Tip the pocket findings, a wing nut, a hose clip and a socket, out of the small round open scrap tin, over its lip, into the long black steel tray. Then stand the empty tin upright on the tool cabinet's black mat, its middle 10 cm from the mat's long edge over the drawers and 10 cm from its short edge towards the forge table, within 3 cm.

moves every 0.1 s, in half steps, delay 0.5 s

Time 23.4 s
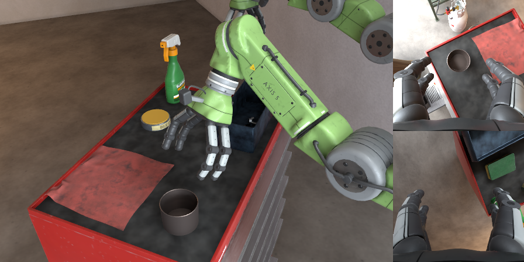C535 R532612544500600500424500435126t518426647i518574647m482574647r482426647e581569487 L490620398459586469439500579104t519560647i518440647m482440647r482560647e563601367

hold
hold
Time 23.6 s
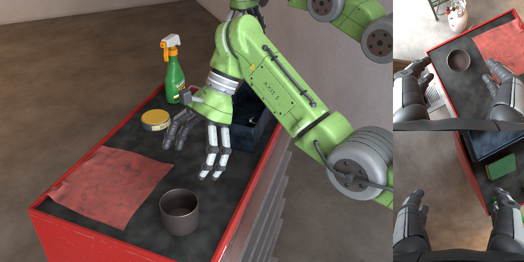C535 R532613544500600500424500435126t518426647i518574647m482574647r482426647e581570487 L490620398459586469439500579104t519560647i518440647m482440647r482560647e563601367

hold
hold
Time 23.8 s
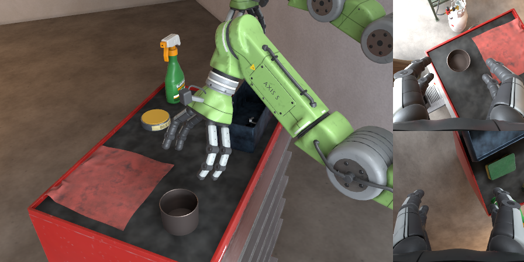C535 R532613544500600500424500435126t518426647i518574647m482574647r482426647e581570487 L490620398459586469439500580104t519560647i518440647m482440647r482560647e563601367

hold
hold
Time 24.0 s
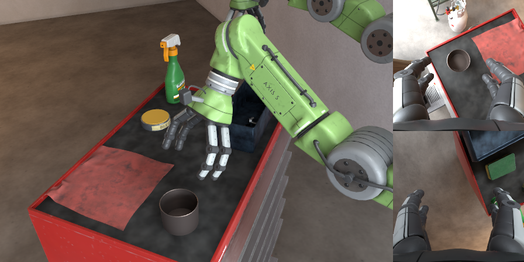C535 R532613544500600500424500435126t518426647i518574647m482574647r482426647e581570487 L490620398459586469439500580104t519560647i518440647m482440647r482560647e563601367

hold
hold
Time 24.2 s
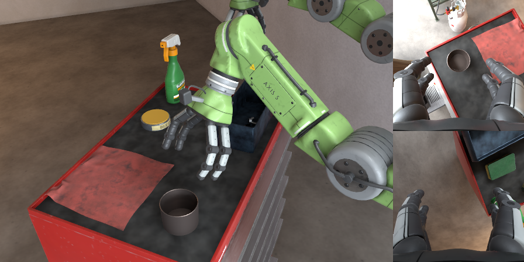C535 R532612544500600500424500435126t518426647i518574647m482574647r482426647e581570487 L490620398459586469439500580104t519560647i518440647m482440647r482560647e563601367

hold
hold
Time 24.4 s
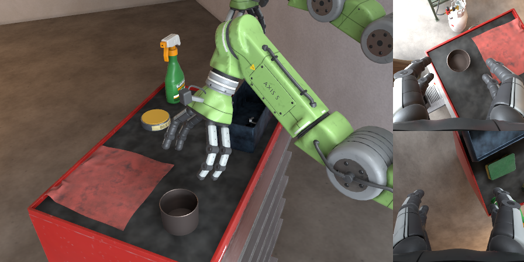C535 R532613544500600500424500435126t518426647i518574647m482574647r482426647e581570487 L490620398459586469439500580104t519560647i518440647m482440647r482560647e563601367

hold
hold
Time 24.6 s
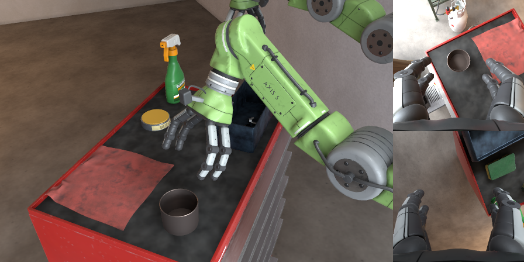C535 R532613544500600500424500435126t518426647i518574647m482574647r482426647e581570487 L490620398459586469439500580104t519560647i518440647m482440647r482560647e563601367

done
